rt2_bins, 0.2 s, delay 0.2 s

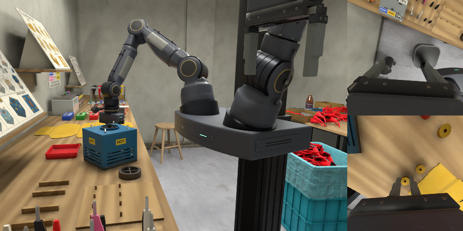R 364 -389 25, 0 1 -100, 50 -87 0, 23. L 300 438 343, 0 0 -100, 0 -100 0, 110. Base. Camera 654 744 337, -46 -87 -17, -88 47 2

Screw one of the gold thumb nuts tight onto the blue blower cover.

0 128 139 148 128 128 152 231 128 128 128 128 128 128 0 128 128 128
